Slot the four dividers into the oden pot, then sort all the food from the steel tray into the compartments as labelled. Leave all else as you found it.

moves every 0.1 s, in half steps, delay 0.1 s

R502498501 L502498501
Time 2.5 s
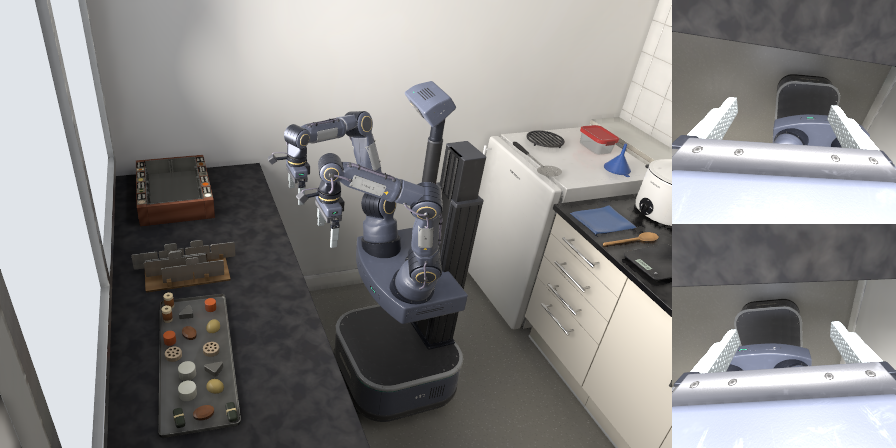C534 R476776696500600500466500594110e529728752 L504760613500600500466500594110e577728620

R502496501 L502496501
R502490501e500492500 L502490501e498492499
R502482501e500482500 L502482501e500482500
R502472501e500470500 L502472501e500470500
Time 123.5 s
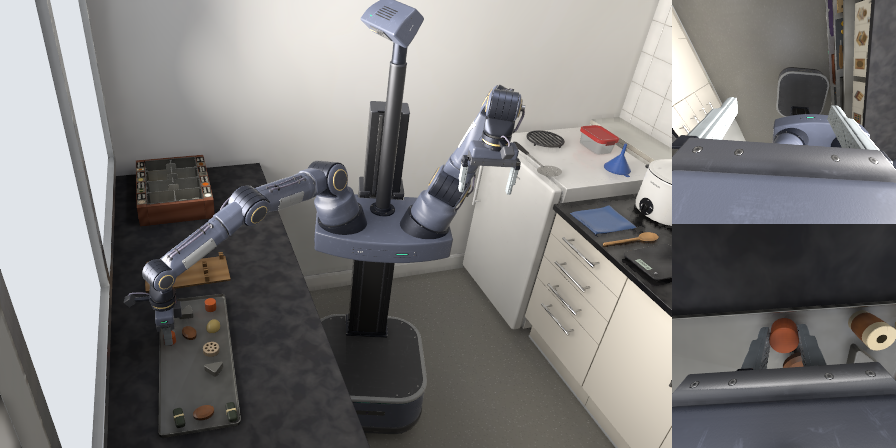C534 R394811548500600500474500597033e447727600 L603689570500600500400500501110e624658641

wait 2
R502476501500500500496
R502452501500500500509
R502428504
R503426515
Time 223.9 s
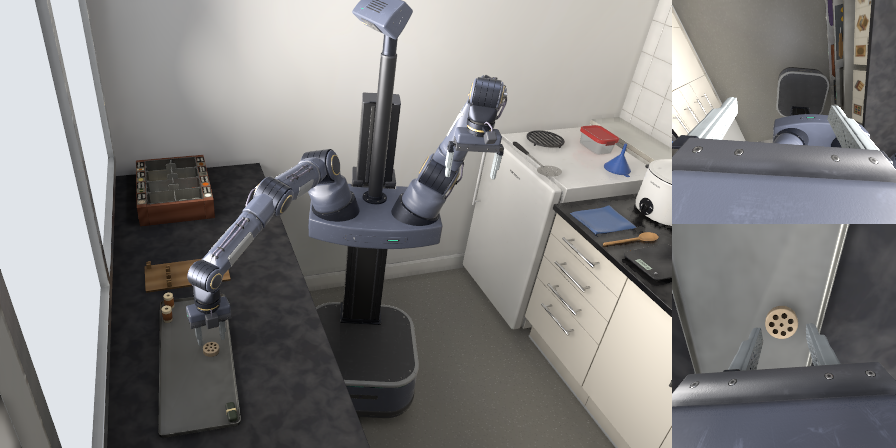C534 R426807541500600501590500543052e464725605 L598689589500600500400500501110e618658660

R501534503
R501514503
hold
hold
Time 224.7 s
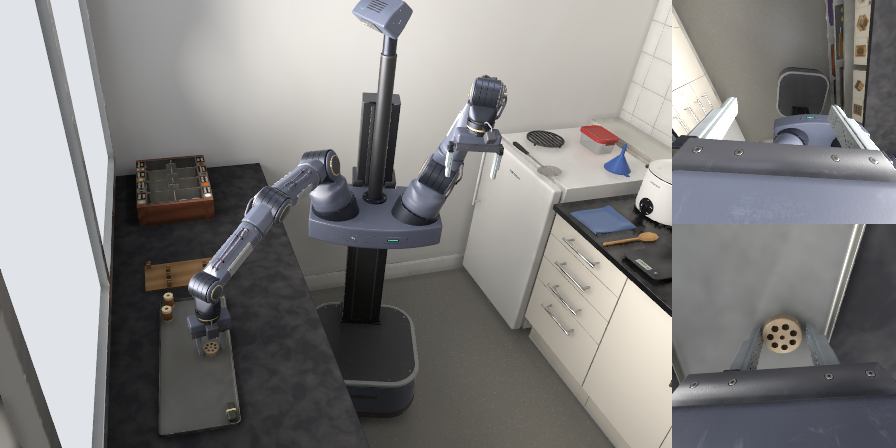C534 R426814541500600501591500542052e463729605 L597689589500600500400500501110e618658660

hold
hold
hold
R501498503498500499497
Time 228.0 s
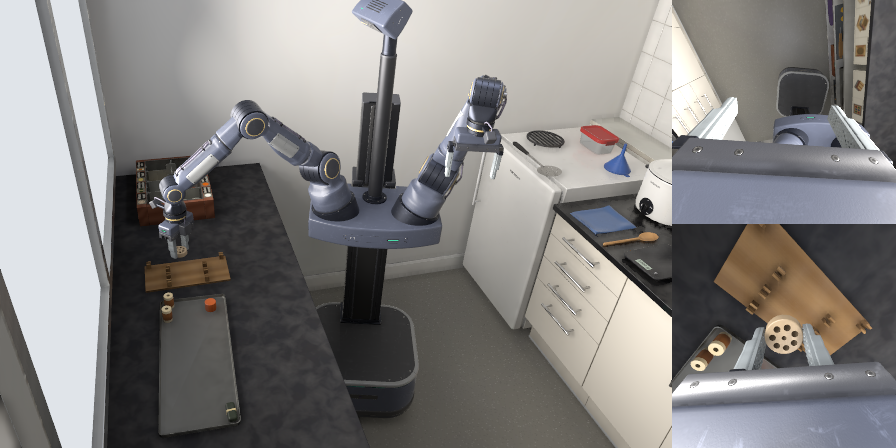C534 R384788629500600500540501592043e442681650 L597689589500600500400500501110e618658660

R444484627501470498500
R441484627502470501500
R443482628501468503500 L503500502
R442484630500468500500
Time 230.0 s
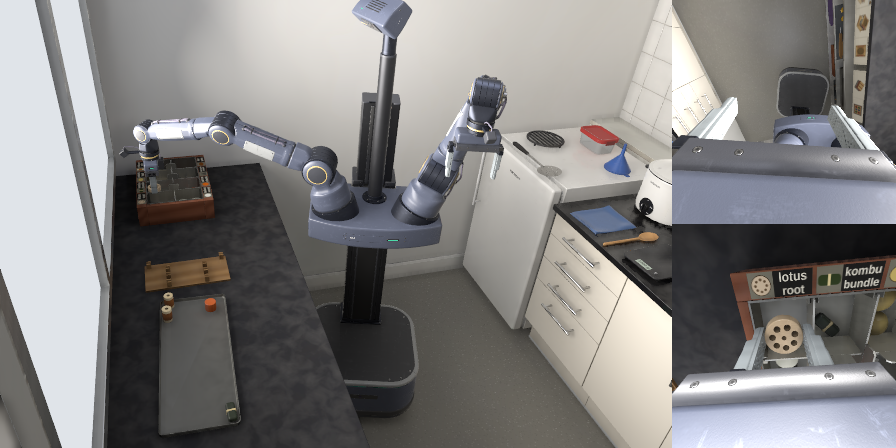C534 R343786713499600500471500596043e416711692 L597689589500600500400500501110e618658660

R502540501
R498560499
R496570500
R496570500
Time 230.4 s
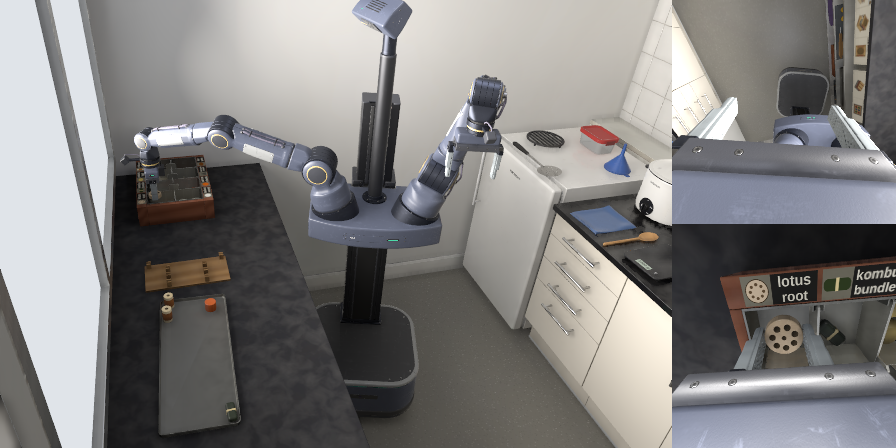C534 R342798713500600500471500596043e415717692 L597689589500600500400500501110e618658660

R496562500500500500500
R498550499
R500534500500500500505
R502516501
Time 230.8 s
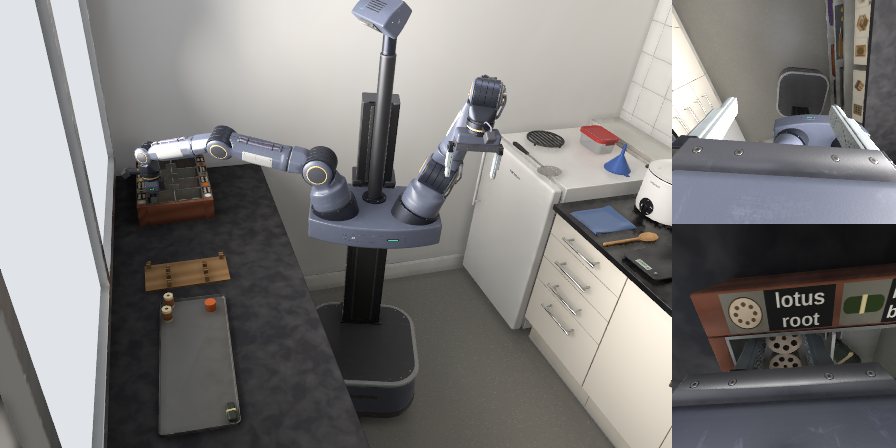C534 R341809713500600500471500596043e413726693 L597689589500600500400500501110e618658660

hold
hold
hold
hold
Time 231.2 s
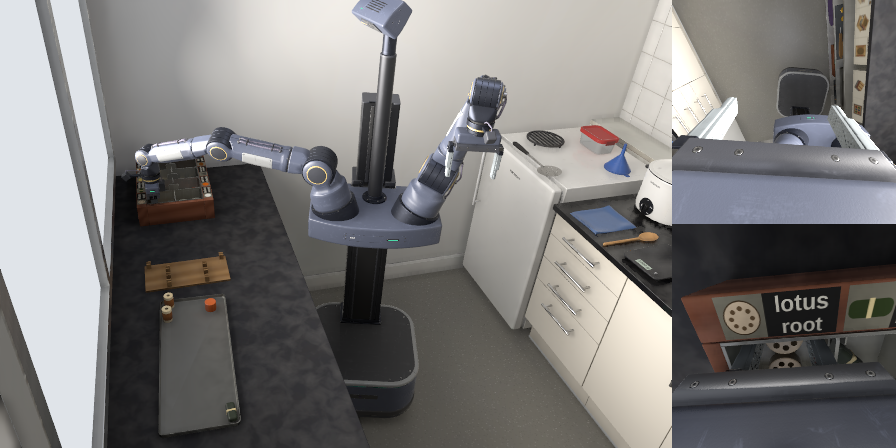C534 R341809713500600500471500596048e413726693 L597689589500600500400500501110e618658660

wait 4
R503498499
hold
hold
hold
R502476501
R502452501
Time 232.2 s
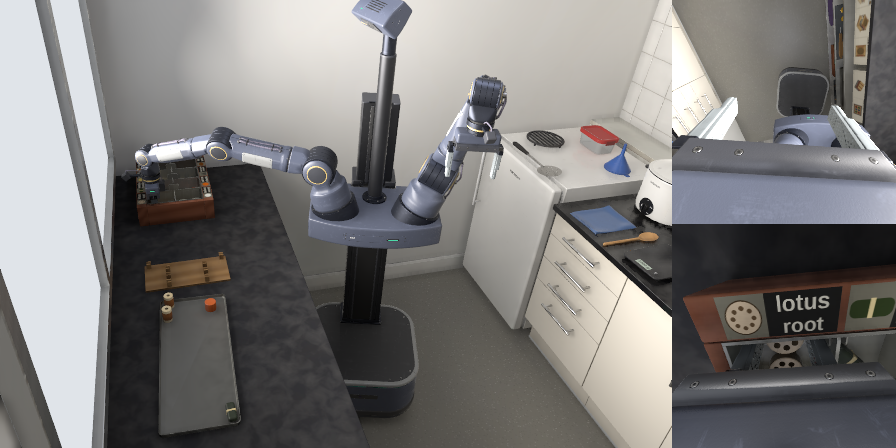C534 R341808712500600500471500596048e413725693 L597689589500600500400500501110e618658660

R502414501
R503394499
R505394491
R510416478500500500486
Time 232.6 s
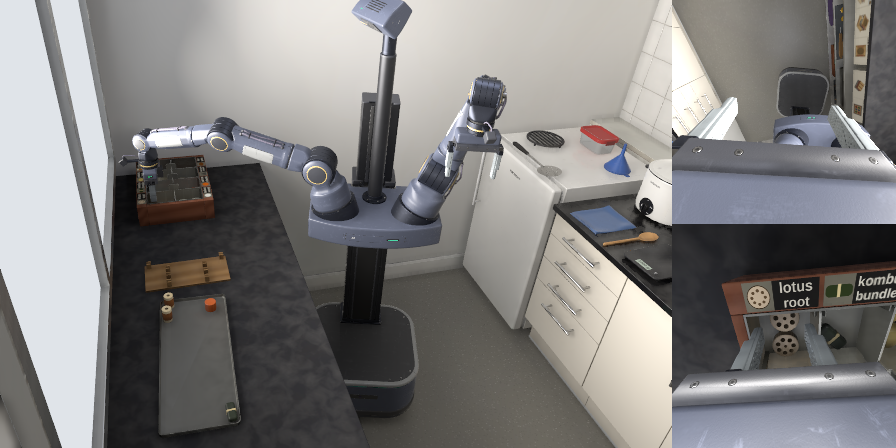C534 R341789712500600500471500596048e415714692 L597689589500600500400500501110e618658660

R521446443
R531468405
R541488376
R544500371
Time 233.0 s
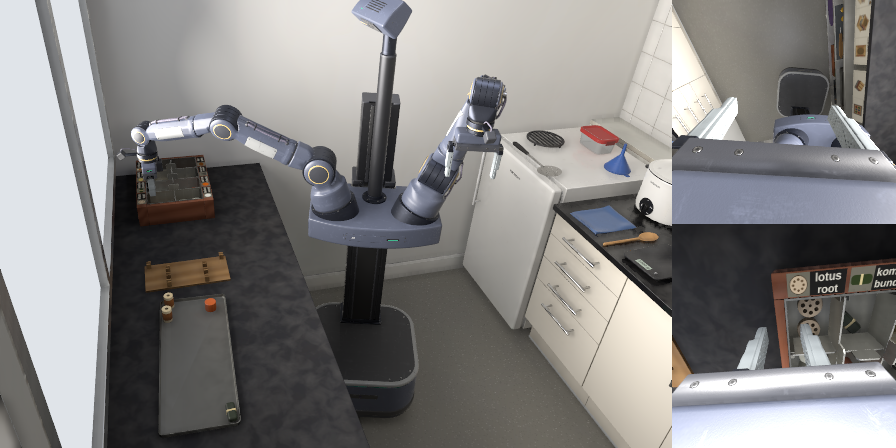C534 R347782694500600500471500596034e421699681 L597689589500600500400500501110e618658660

R544508371498502499500
R542512370
R544516366
R543518368
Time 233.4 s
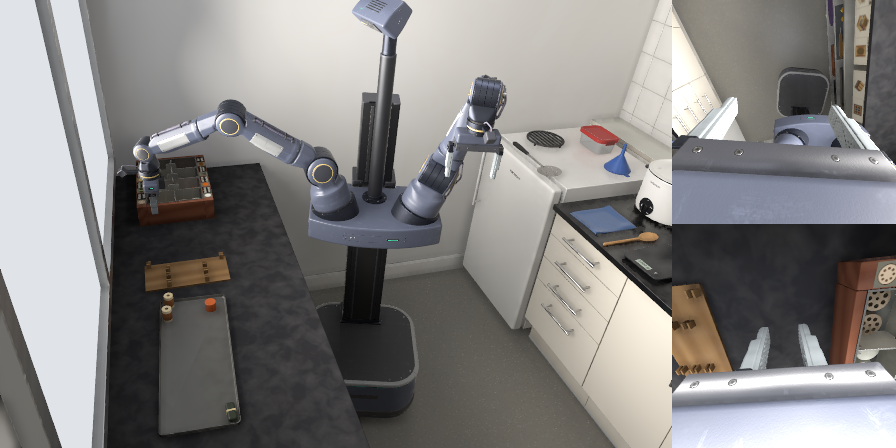C534 R356784667500600500471500596034e427691668 L597689589500600500400500501110e618658660

R541518372500502500500
R543520373
R543520373
R544520371
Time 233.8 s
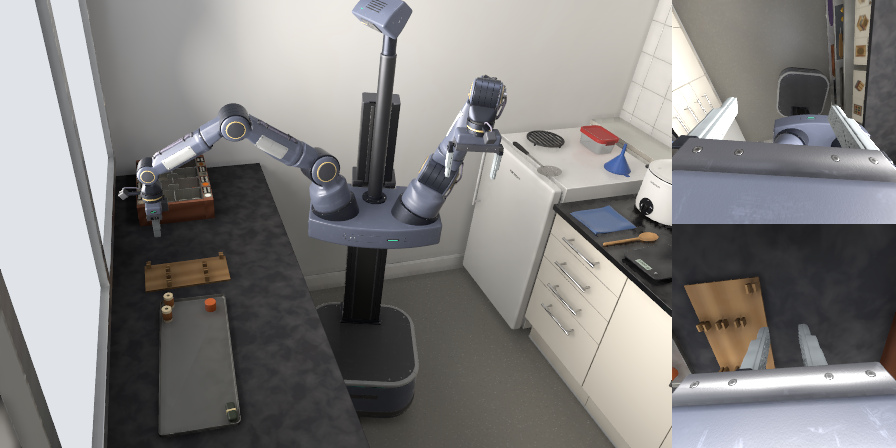C534 R365789639500600500472500596034e431690656 L597689589500600500400500501110e618658660

R542520370
R541520372
R543520368
R542520370500502500500
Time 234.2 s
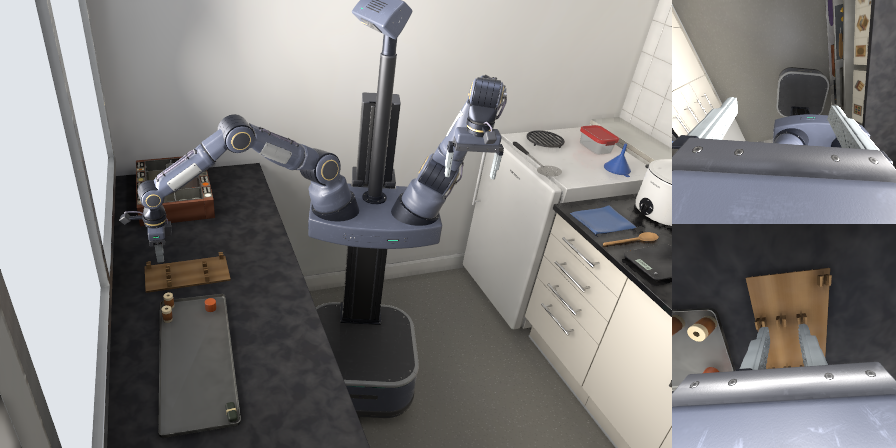C534 R374794612500600500472500596034e434695644 L597689589500600500400500501110e618658660

R543520368
R542520370
R541518376
R540518387
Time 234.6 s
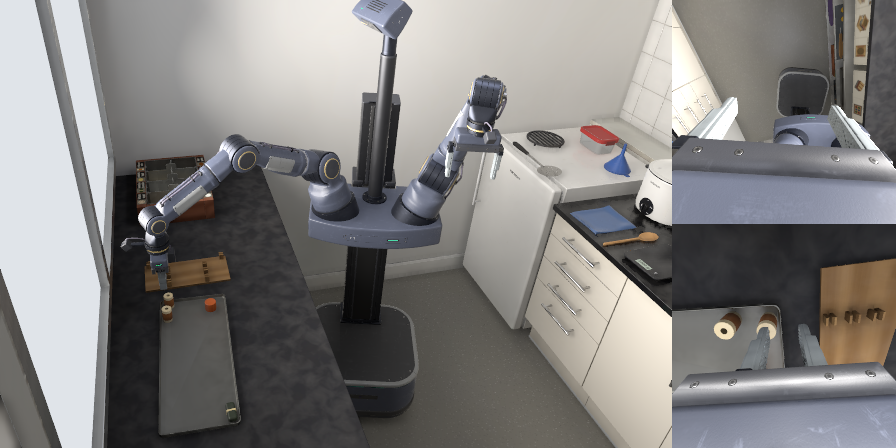C534 R383798586500600501473499596034e438706630 L597690589500600500400500501110e618658660

R533514410
R521508443497502501500
R509502473
R504498493
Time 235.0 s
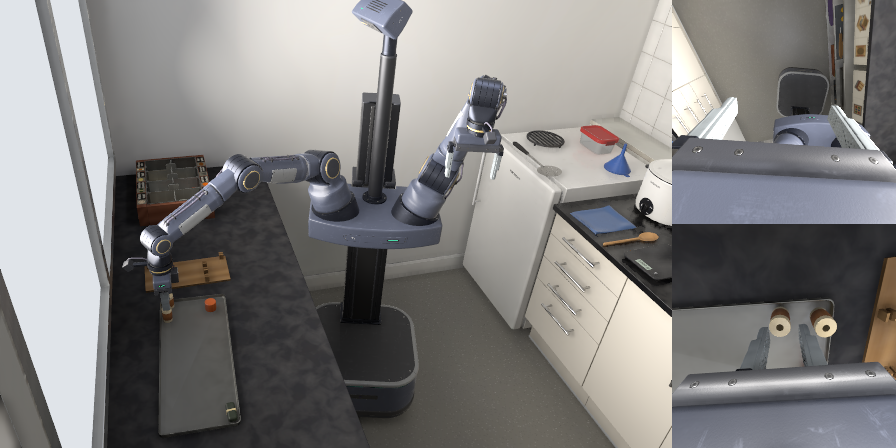C534 R387801571500600500474500597034e440715623 L597689589500600500400500501110e618658660

hold
hold
R500518500
R500538500
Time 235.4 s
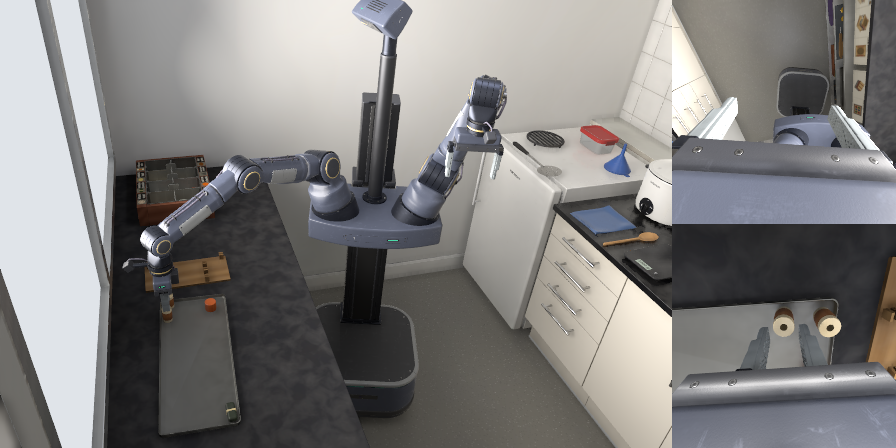C534 R387801571500600500474500597034e440715623 L597689589500600500400500501110e618658660

R501546503
R501536503
R501520503
hold
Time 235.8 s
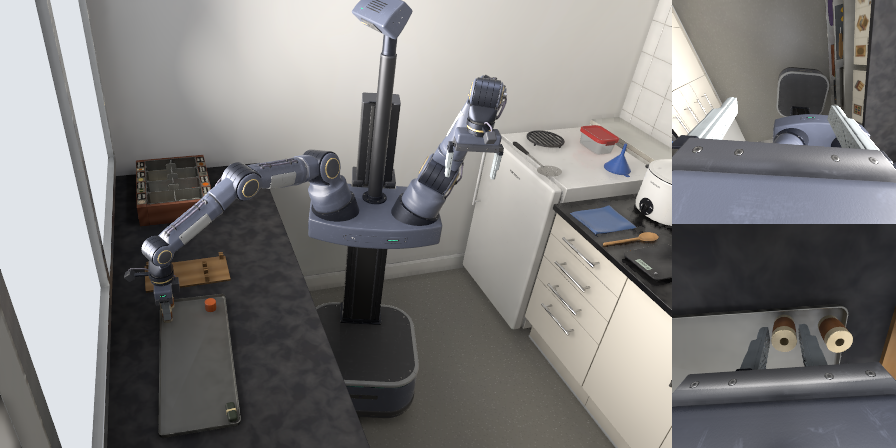C534 R387810571500600500474500597034e439721622 L597689589500600500400500501110e618658660

hold
R502498501500500500497
R502498501500500500496
hold
R502496504
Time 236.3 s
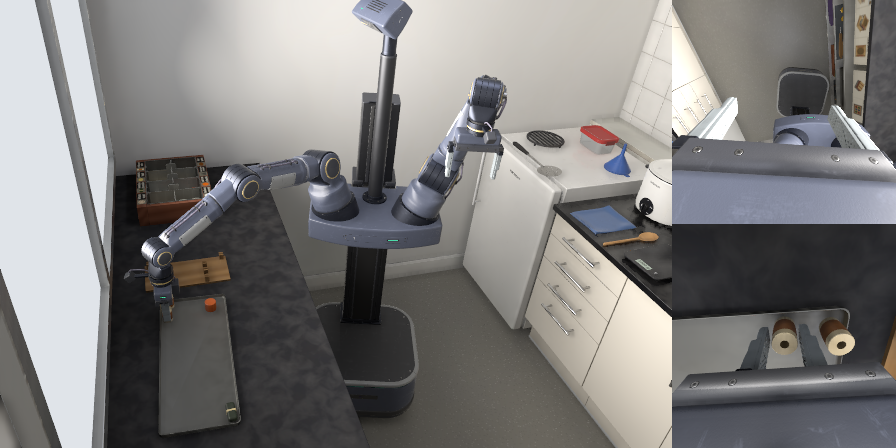C534 R387810571500600500474500597034e439721622 L597689589500600500400500501110e618658660

R502496504500500500497
hold
R502498501500500500497
hold
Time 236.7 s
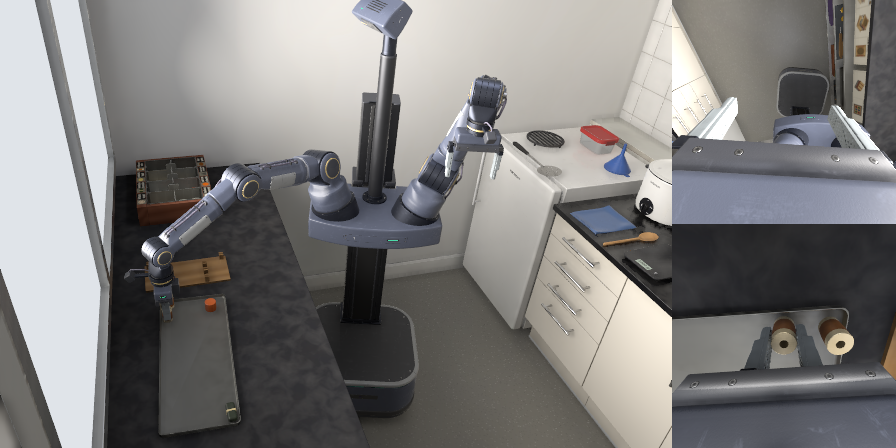C534 R387810571500600500474500597027e439721622 L597689589500600500400500501110e618658660

hold
hold
R501476503499500502496
R501454503499500502509
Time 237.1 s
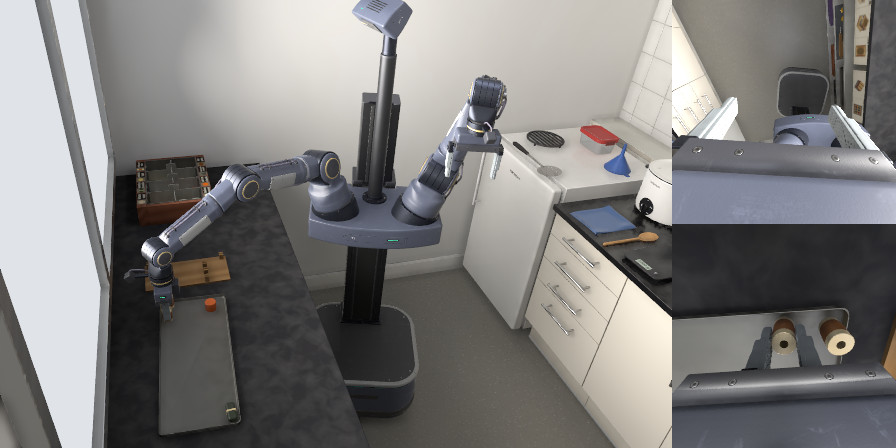C534 R387809571500600500474500597026e439720622 L597689589500600500400500501110e618658660

R502428504
R502424513
R494434538
R486456573
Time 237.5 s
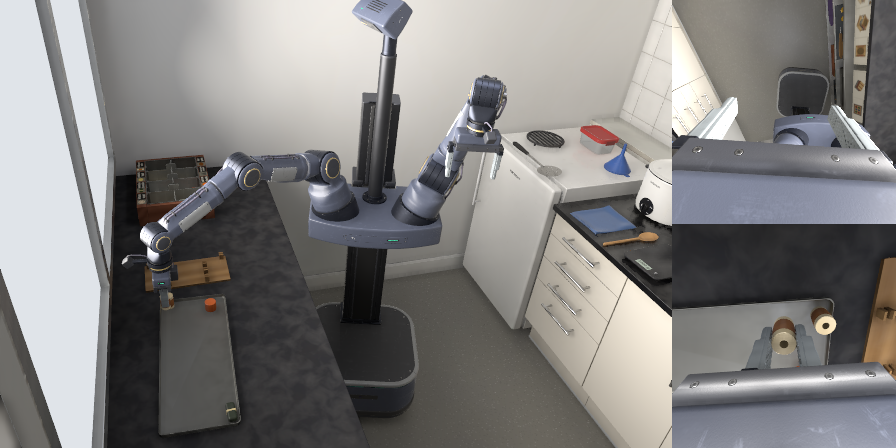C534 R387795574499600499474500597027e440709626 L597690589500600500400500501110e618658660

R478472603501498498500
R475476624
R474480630
R472478634
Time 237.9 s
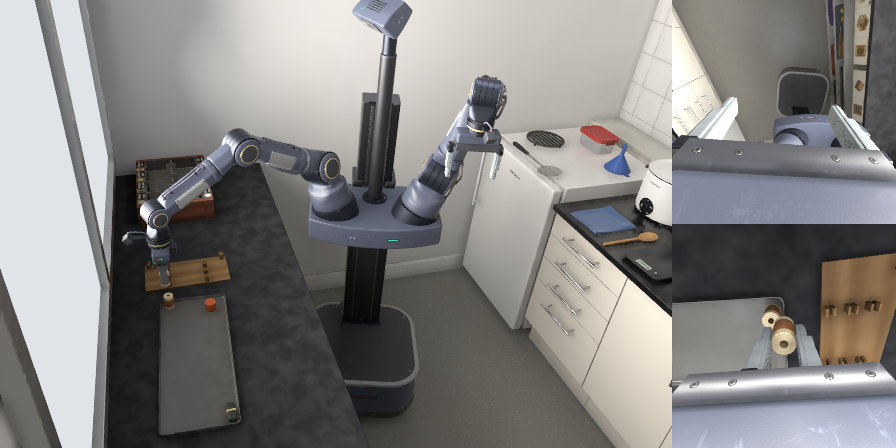C534 R381790598500600500473500596027e438695638 L597689589500600500400500501110e618658660

R473480632
R474480635
R473480632
R474478630
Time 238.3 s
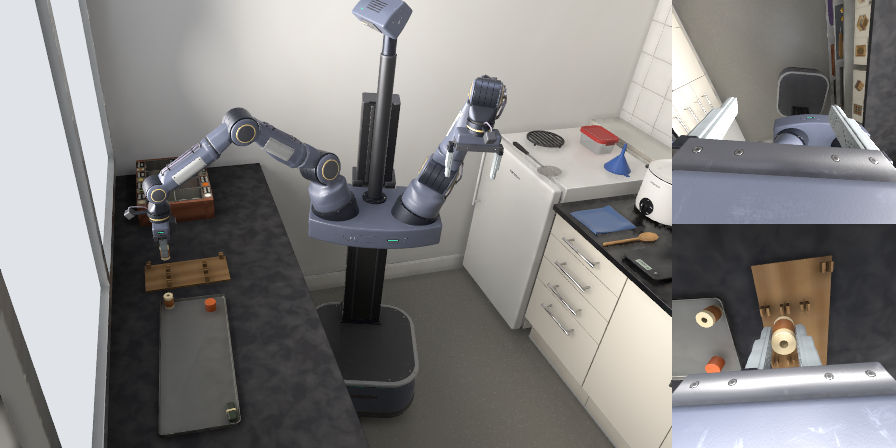C534 R375787624500600500473501596027e436687651 L597689589500600500400500501110e618658660

R471478635502498501500
R471480631
R472480634
R474480630
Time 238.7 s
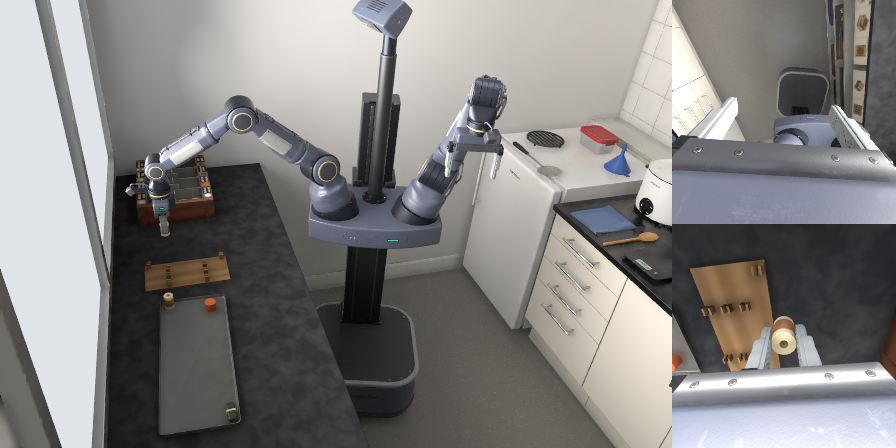C534 R368783652500600500472500596027e434683662 L597689589500600500400500501110e618658660

R472480634
R472482634
R473484632500498500500
R473486632
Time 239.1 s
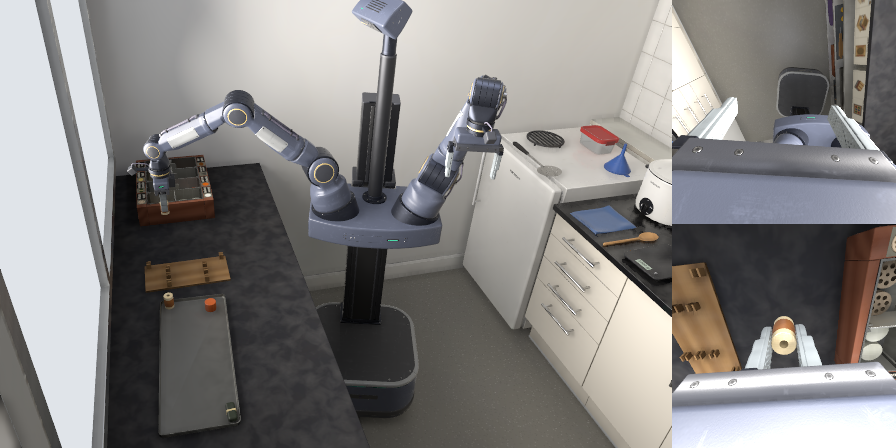C534 R362779679500600500472500596027e431684673 L597689589500600500400500501110e618658660

R474490635
R473494632
R473498636
R473498632
